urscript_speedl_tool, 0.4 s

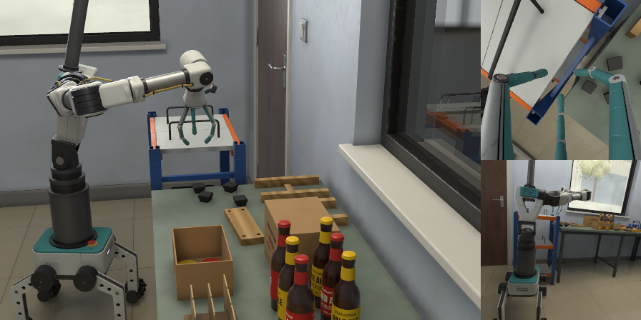R -161 692 2150, -3 96 29, 20 29 -94, 61, tips 0 -37 199, 32 19 199, -32 18 199. Base. Camera 1620, 0 34 94, 100 1 0

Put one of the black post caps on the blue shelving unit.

speedl(in_tool([-0.010, 0.092, 0.056, -0.51, 0.19, -0.08]), a=5)
rq_move(165)
set_thumb([0.000, 0.000, 0.000])
set_index([0.000, 0.000, 0.000])
set_middle([0.000, 0.000, 0.000])
set_base([0.000, 0.000, 0.000])
